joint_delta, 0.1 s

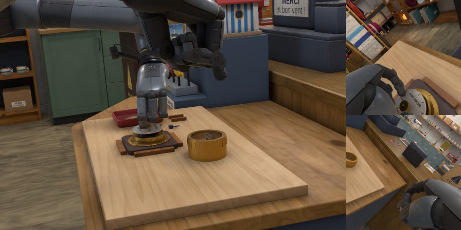R joints 59 87 -28 109 -87 74 -161, 516 -192 1085, 8 3 -100, 92 37 8, 0, tips 35 77 95, 30 110 120, 6 40 65, -13 38 60. L joints 88 79 -87 87 141 -78 -83, 553 282 904, -1 1 -100, 20 98 0, 15, tips 17 -24 107, 26 -68 109, 6 -44 75, -13 -40 67. Torso joints 538. Camera 383 -698 1195, 22 94 -26, 97 -24 -7

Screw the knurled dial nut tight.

R500501500500500500500500t500500500i500500500m500500500r500499501 L535594445629460691733499t500500500i500500500m500500500r500500500
